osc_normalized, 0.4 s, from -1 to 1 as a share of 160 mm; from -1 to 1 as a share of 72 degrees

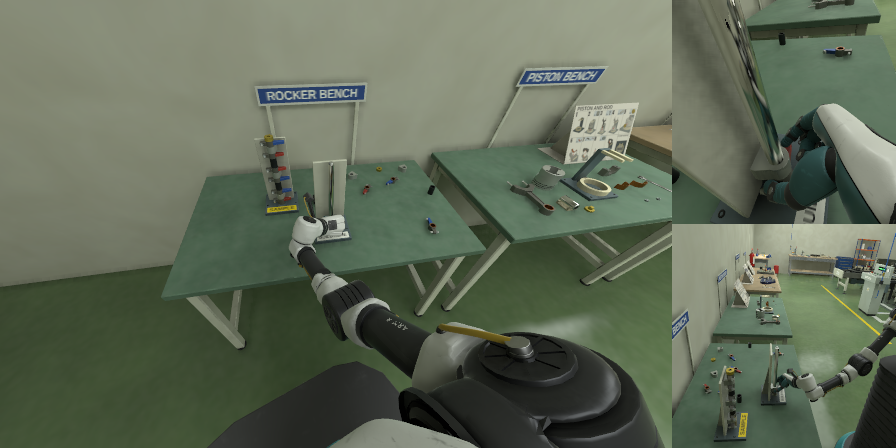R 658 -316 62, 67 -20 -71, -28 -96 1, 29, tips 15 16 125, 15 76 126, 6 44 70, -10 41 63, -22 39 56. Base. Head -26 44. Camera 86 -39 703, 62 -32 -72, -44 -90 2

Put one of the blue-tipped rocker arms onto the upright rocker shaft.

[-0.215, 0.017, 0.171, 0.004, 0.023, 0.015, -0.32, 0.000, -0.174, -0.006, 0.000, 0.176, -0.006, 0.001, -0.001, 0.011, 0.001, -0.001, 0.006, 0.001, 0.003, 0.007, 0.000, 0.000, 0.000, 0.000, 0.000]
